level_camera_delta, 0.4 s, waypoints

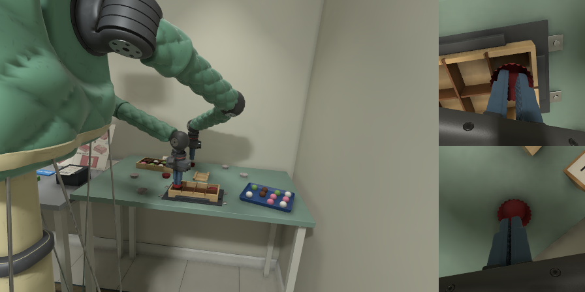R -137 481 1465, 0 100 0, -76 0 65, 2. L -159 474 1047, -1 100 0, -90 -1 44, 11. Base. Camera 541, 2 26 97, 100 -9 0

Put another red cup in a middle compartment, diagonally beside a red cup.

R499524503500500500504 L499522500500500499501 B500500500
